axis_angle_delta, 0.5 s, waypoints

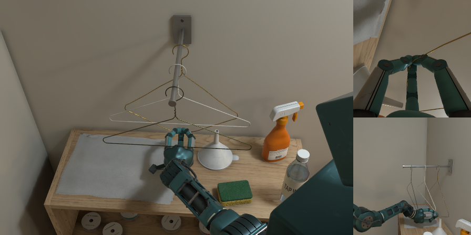R 266 651 89, 70 71 -2, 2 1 100, 0, tips 0 -6 153, 6 3 151, -6 3 152. Camera -306 -38 1038, 45 56 -70, 76 -64 -2

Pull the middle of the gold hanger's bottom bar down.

position: 0.2 -0.2 -2.8; rotation: -0.77 0.63 -0.11 5.8; thumb: 0.0 -0.6 -0.3; index: 0.2 0.1 -0.4; middle: -0.2 0.1 -0.4
